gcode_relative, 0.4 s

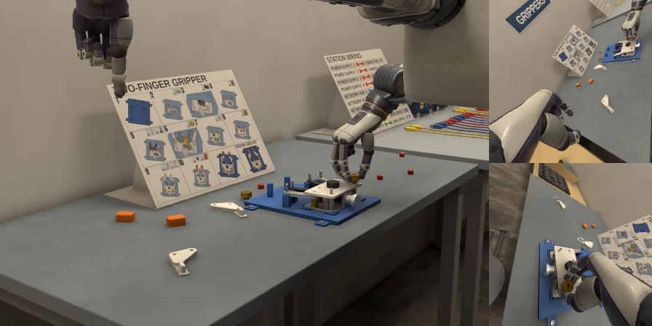R 368 -123 870, -1 0 -100, 47 88 -1, 19, tips 14 28 124, 23 62 126, 6 62 125, -10 43 56, -22 42 51. L 338 501 1129, 0 -1 -100, -82 58 0, 17, tips 15 -25 124, 15 -70 126, 7 -44 74, -10 -40 66, -22 -39 59. Base. Camera -401 1024 1233, 67 -70 -24, -72 -69 -2

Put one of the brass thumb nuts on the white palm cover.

T1 G91 G1 X0.0 Y0.0 Z0.0 A0.1 B0.1 C-41.4 S3.6
T2 G91 G1 X0.0 Y0.0 Z0.0 A0.0 B0.0 C0.0 S17.3
